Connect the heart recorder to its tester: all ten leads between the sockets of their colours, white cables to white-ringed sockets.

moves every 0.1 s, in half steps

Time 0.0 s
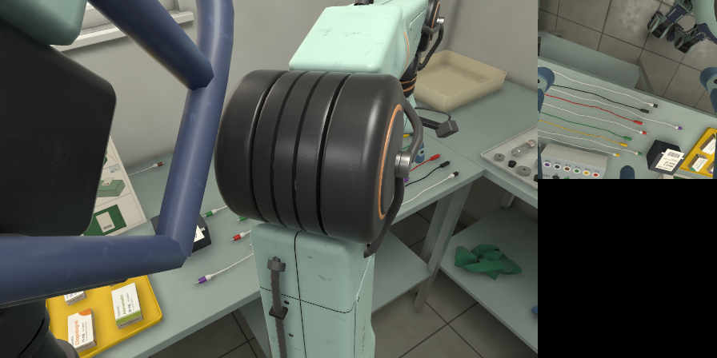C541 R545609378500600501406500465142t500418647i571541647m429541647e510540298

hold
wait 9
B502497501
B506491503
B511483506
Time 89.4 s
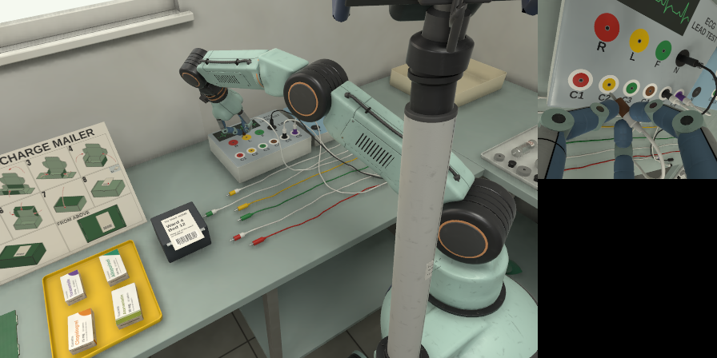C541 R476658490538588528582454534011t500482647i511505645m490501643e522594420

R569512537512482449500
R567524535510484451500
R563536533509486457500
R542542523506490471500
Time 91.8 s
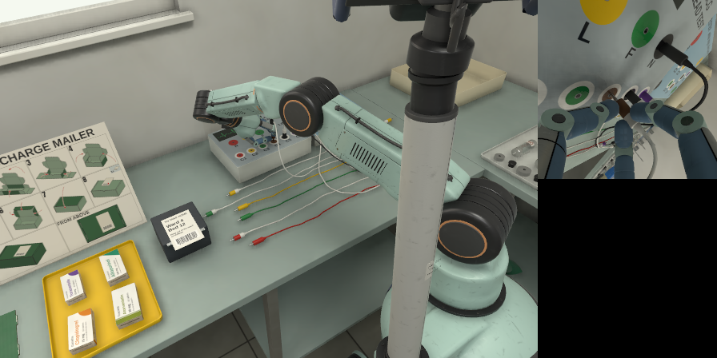C541 R494672500564565541552424540011t500482647i510506645m490502644e519605424

R500492500
hold
hold
hold
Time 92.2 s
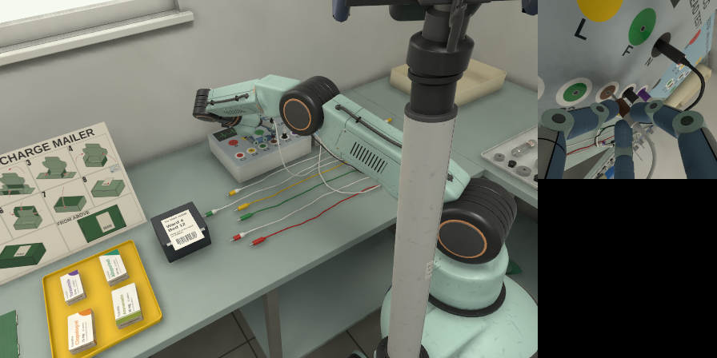C541 R494671500564565541552424540011t500482647i511505645m490501644e519604424

R500502500496500496500
R500506500491500493500
R500510500494500494500
R500510500
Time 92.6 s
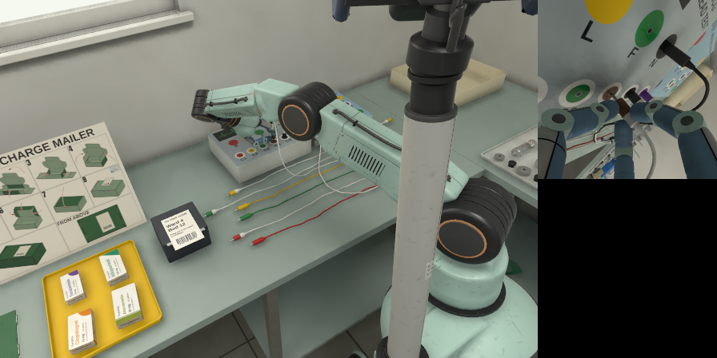C541 R494671500566565539549424543011t500482647i511505645m490501644e519608424

hold
hold
hold
R500506500
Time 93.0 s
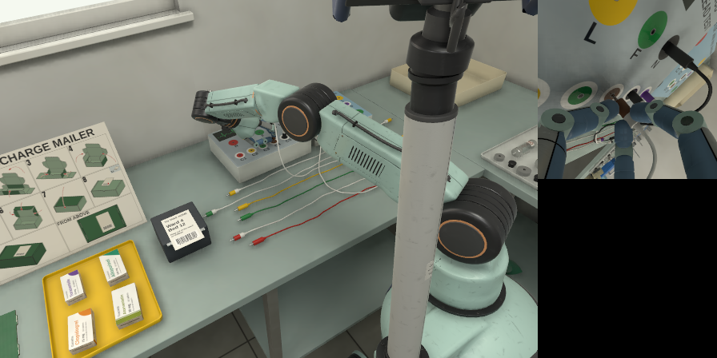C541 R494672500566564539549424543011t500482647i511506645m490501644e518608425

R500510500
R498512500
R498514500
hold
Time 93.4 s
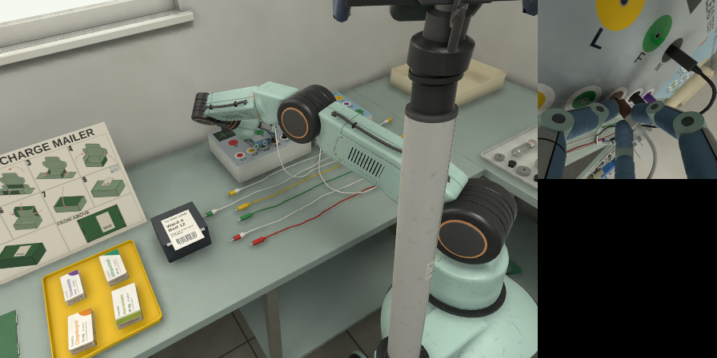C541 R494673500566564539549424543011t500482647i510507645m490502644e518609425

hold
R500506500
hold
Rt500497500i507503501m493508503
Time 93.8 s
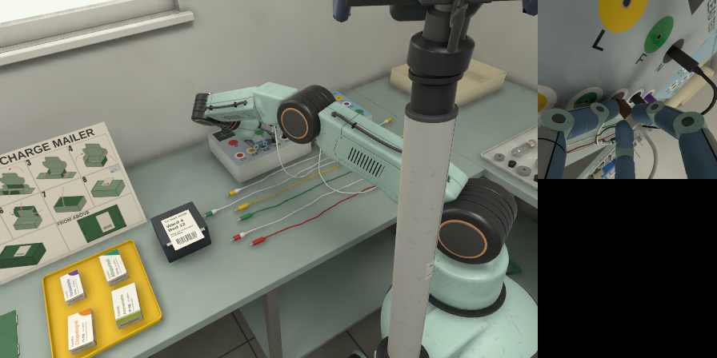C541 R493674500566564539549424543011t500482647i510507645m489503644e518609425

R500504502i510504502m490510504
R500498502498500502500i511504502m489511504
R502490502489500519500i506503501m492507502
R506486504481500534500i501501500m499501500
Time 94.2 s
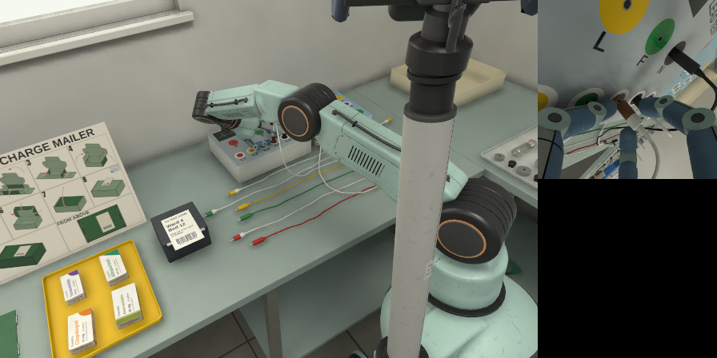C541 R493674500562569536553428546029t500479647i520511647m480513648e520606425

R508482503477500542500i498499500m502498499
R508484503475500542500m503497499
R508484503475500542500
R506486506475500542500
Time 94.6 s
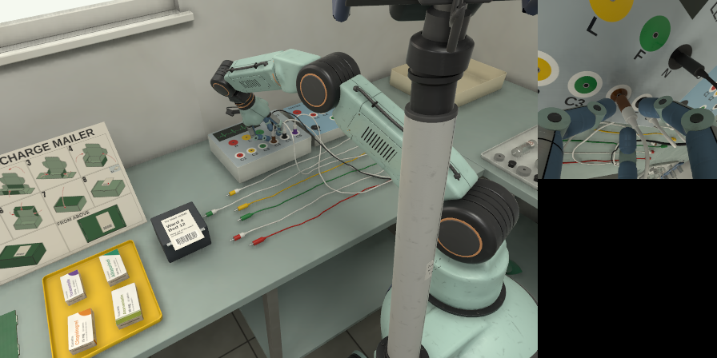C541 R494671500541588524569453555026t500479647i518510647m481511647e530591428

R506486506475502544500
R508486503475500540500
R506490502486500525500
hold
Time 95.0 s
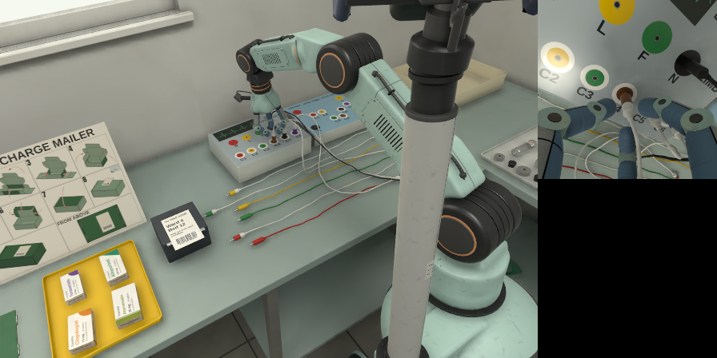C541 R495668501513599507578486560026t500479647i518510647m482511647e539584430

R498500500498500502500
hold
hold
hold
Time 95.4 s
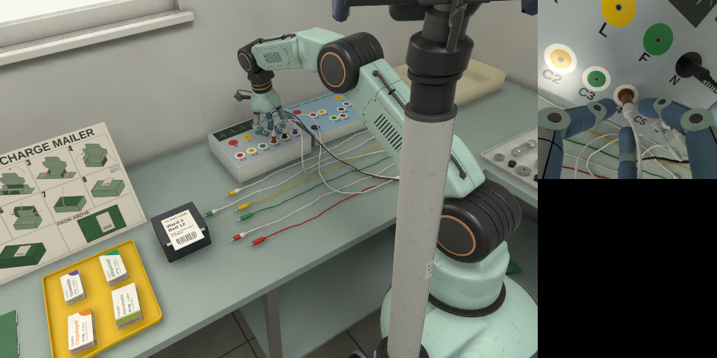C541 R495668501512599506578487561026t500479647i518510647m482511647e539585431

hold
hold
R502498500t500505500i495497500m504497500
R502496502502500500500
R502496502t500505500i495497500m504497500
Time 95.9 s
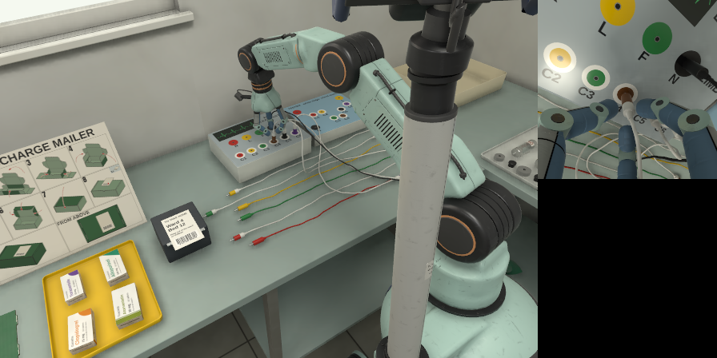C541 R495668501512599507579486560019t500482647i515508647m484509647e540584430

Rt500505500i494497500m505497500
Rt500505500i495497500m505498500
Rt500505500i494497500m505498500
R500506500t500505500i494497499m505497500
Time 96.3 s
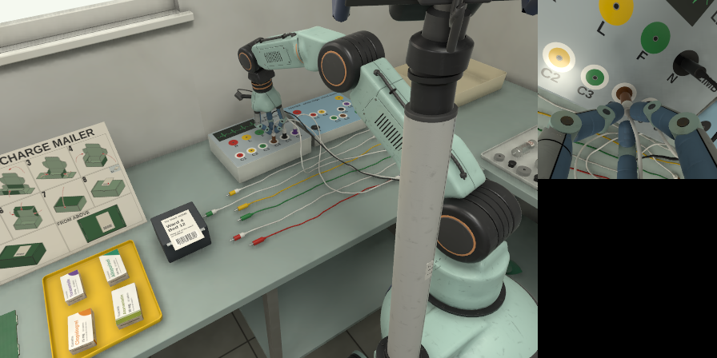C541 R495667501512599507579486560007t500488647i510505647m489506647e540584430

R500512500t500505500i494497499m505497500
R500516500t500505500i498499499m501499499
R500518500t500506500m501500499
R500524500t500503499i496497498m506497498
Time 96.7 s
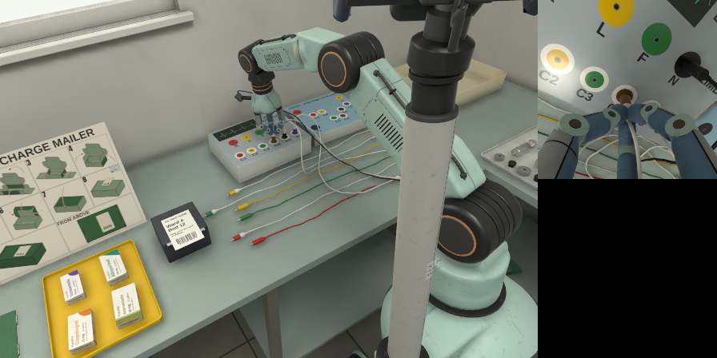C541 R495669501511599508579486560002t500493647i507505647m490506648e540584431

R502528500t500504497i491494496m511494495
R502532500t500507495i487490493m515491492
R502530500t500507496i488492494m513492493
Ri488492493
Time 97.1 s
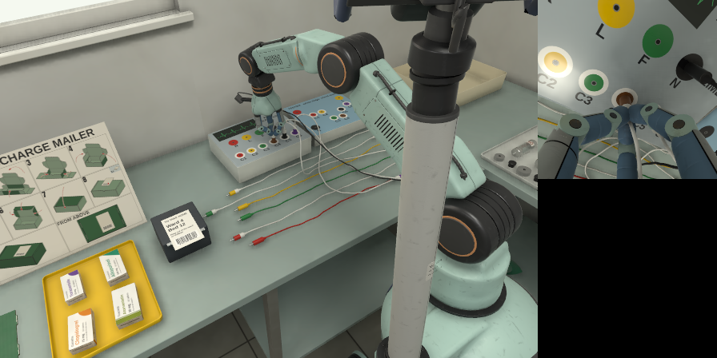C541 R495670501511599508579486560000t500495646i507505647m491505647e539585431

Rt500507496i487492492m514492492
hold
hold
hold
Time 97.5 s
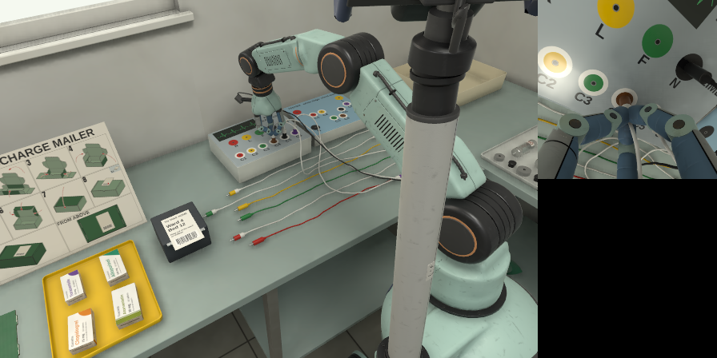C541 R495670501511599509579486560000t500495645i506504646m491505647e539585431

R502522498t500505498i490493495m512493494
R502512498i491494496m511494495
R502504498t500503499i492495497m510495496
R502496498m509495496
